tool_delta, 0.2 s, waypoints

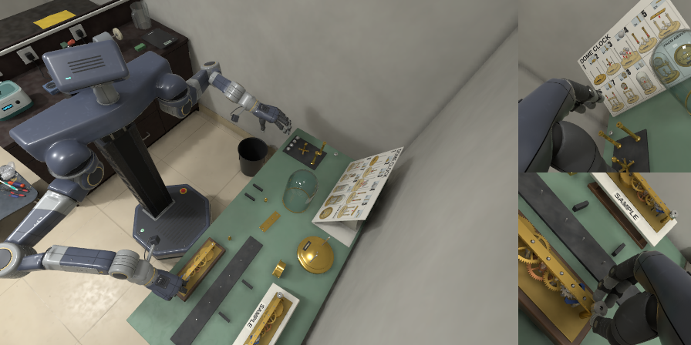R -231 1017 150, 0 100 0, 94 1 -33, 13, tips 15 33 124, 24 61 125, 6 61 124, -10 41 57, -21 40 52. L 125 851 748, 40 91 -4, -85 39 36, 96, tips 15 12 123, 21 -106 124, 4 -106 125, -13 -107 122, -28 -104 102. Base. Camera 1108, 6 85 53, 100 -7 0

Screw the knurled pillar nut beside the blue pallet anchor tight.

R500500500500500540487t503513496i499494498m500495498r500500500l500500500 L500500500 B500500500
